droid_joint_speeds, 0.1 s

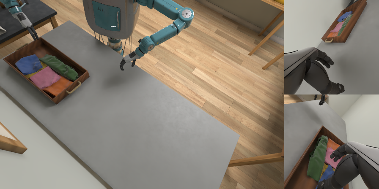R joints 110 91 -112 103 -62 55 126, 414 -416 992, 4 1 -100, 58 81 3, 72, tips 15 3 124, 21 90 126, 4 90 125. L joints 94 75 -110 122 79 -29 -2, 421 245 934, 5 -7 -100, -64 76 -9, 61, tips 15 -9 124, 21 -85 126, 4 -85 126. Torso joints 329. Base. Camera 1082 409 1792, -49 -1 -87, -24 96 12

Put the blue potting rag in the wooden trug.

[-0.08, 0.51, 0.17, 0.84, -0.56, -0.12, 0.83, 0.22, 0.000, 0.000, 0.000, 0.000, 0.000, 0.000, 0.000, 0.000, 0.000, 0.06, 0.05, 0.05, 0.02, 0.15, -0.09, -0.10, 0.22, 0.000, 0.000, 0.000, 0.000, 0.000, 0.000, 0.000, 0.000, 0.000, 0.000, 0.000, 0.000, 0.00]
